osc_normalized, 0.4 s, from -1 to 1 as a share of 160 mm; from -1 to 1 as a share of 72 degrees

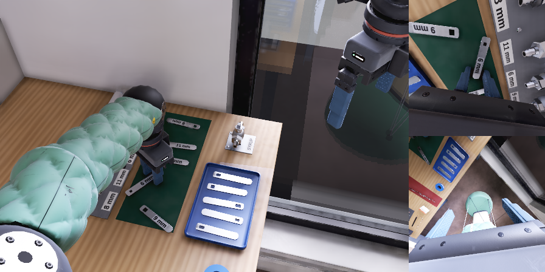R 537 -82 347, 0 0 -100, 0 -100 0, 110. L 848 116 14, 0 0 -100, 100 4 0, 29. Camera 344 389 767, 51 -43 -74, -64 -76 0

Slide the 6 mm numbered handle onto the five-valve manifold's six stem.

[0.001, -0.002, -0.001, 0.000, 0.000, 0.000, -1.00, 0.000, 0.000, 0.000, 0.000, -0.002, 0.000, 1.00]
